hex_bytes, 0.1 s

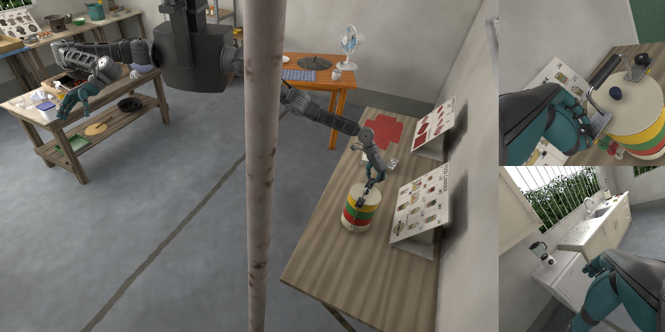R -662 572 943, -4 56 -83, -98 12 13, 96, tips 15 -12 123, 21 106 124, 4 106 125, -13 107 122. L 590 986 1016, 2 100 -2, -57 3 82, 17, tips 15 -29 124, 24 -61 125, 5 -61 125, -10 -43 56. Base. Camera 1219, 0 66 75, 100 1 0

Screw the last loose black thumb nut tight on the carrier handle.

800800800800800800000800800800800800800800800800800800800800800800800800800C9F8018148038017E58018027F3801800800800800800800
